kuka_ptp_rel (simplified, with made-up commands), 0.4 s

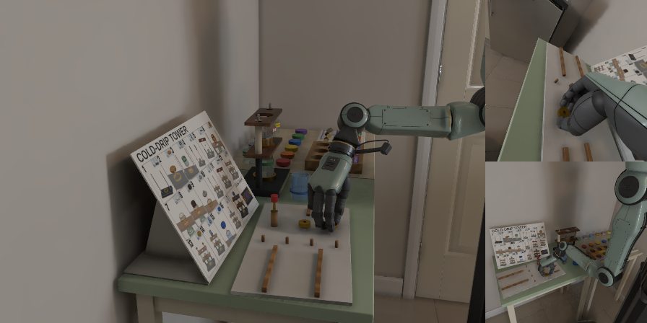R joints 25 -7 98 31 -71 -60, 476 -63 28, 0 0 -100, 86 51 0, 22, tips 20 35 148, 30 76 149, 8 76 149, -13 49 75. Torso joints 781. Base. Camera 1053 879 529, -33 -89 -30, -94 35 -1

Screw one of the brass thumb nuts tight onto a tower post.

PTP_REL {A1 0.00, A2 -0.03, A3 0.33, A4 -0.05, A5 -0.26, A6 0.16}
GRIP(6.6)
SET_thumb({thumb_x 0.8, thumb_y 2.0, thumb_z -1.0})
SET_index({index_x 0.6, index_y -1.9, index_z -0.3})
SET_middle({middle_x 0.0, middle_y -1.7, middle_z -0.3})
SET_ring({ring_x 0.0, ring_y 1.3, ring_z -4.3})
